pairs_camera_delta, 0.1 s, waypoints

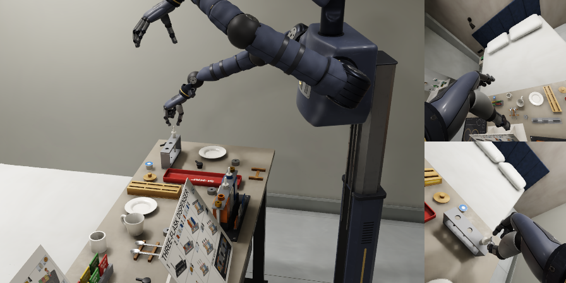R -172 -82 2475, 2 90 44, -100 4 -3, 11, tips 15 28 125, 15 65 125, 7 43 74, -10 40 66, -22 39 60. L -180 -322 1787, 2 89 45, 99 -8 11, 96, tips 15 12 123, 21 -106 124, 4 -106 125, -13 -107 122, -28 -104 102. Base. Camera 1183, -2 -89 -45

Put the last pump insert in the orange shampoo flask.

R: position x=+1 y=+9 z=+2 rotation rx=+0.1 ry=-0.1 rz=-0.2 grip=-6 thumb thumb_x=+0 thumb_y=+5 thumb_z=+0 index index_x=+0 index_y=-4 index_z=+0 middle middle_x=+0 middle_y=+1 middle_z=-1 ring ring_x=+0 ring_y=+0 ring_z=+0 little little_x=+0 little_y=+0 little_z=+0 | L: position x=+0 y=-1 z=+0 | base forward=+0 left=+0 turn_left=+0.0
